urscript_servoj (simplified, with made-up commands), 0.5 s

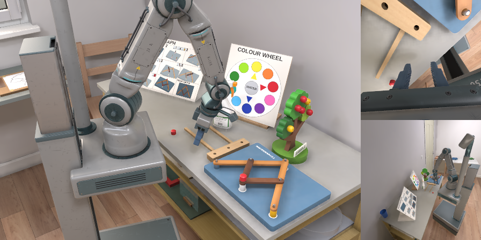R joints 27 23 25 141 -2 34 32, 320 11 81, -26 16 -95, -54 -84 0, 40. Torso joints 447. Camera 1 -1087 852, 19 83 -52, 97 -25 -4
servoj([0.4648, 0.4057, 0.4289, 2.4522, -0.0326, 0.5874, 0.5514])
rq_move(163)
set_torso([0.447])

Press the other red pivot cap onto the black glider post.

servoj([0.3136, 0.5515, 0.5775, 2.4822, 0.1945, 0.4797, 0.7604])
